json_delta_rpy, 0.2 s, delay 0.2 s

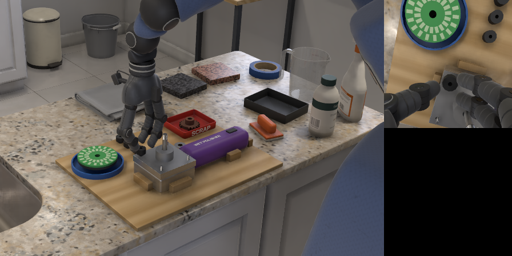R 702 60 1027, 0 1 -100, 20 -98 -1, 22, tips 0 -22 176, 15 22 178, -15 22 179. Base. Camera -369 880 1784, 65 -60 -47, -66 -75 4

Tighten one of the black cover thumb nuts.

{"arm": {"position": {"x": 0.1, "y": 0.6, "z": 0.0}, "rotation": {"roll": -0.3, "pitch": 0.3, "yaw": 1.5}, "grip": 0.13, "thumb": {"thumb_x": 0.0, "thumb_y": 2.4, "thumb_z": 0.1}, "index": {"index_x": 0.0, "index_y": -4.9, "index_z": 0.0}, "middle": {"middle_x": 0.0, "middle_y": -4.4, "middle_z": -0.1}}}
